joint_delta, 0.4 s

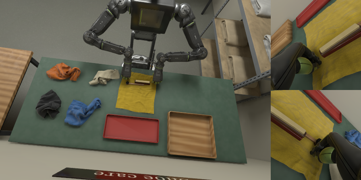R joints 58 41 -85 122 23 -83 82, 436 -115 15, 3 -1 -100, 100 0 3, 0, tips 14 49 123, 24 49 125, 3 48 125, -12 48 122, -27 50 110. L joints 59 38 -85 119 23 -83 83, 445 101 16, 3 0 -100, -100 -1 -3, 0, tips 14 -45 124, 23 -50 126, 3 -49 126, -13 -48 122, -28 -50 109. Torso joints 456. Base. Camera 899 -91 1005, -34 4 -94, -9 99 8

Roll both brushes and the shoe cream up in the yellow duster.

R497500498501499499502500t506536480i495478488m502488493r500500500l500499500 L497502498504498500502500t507459478i495523488m502513493r500501500l500501500 B500500500
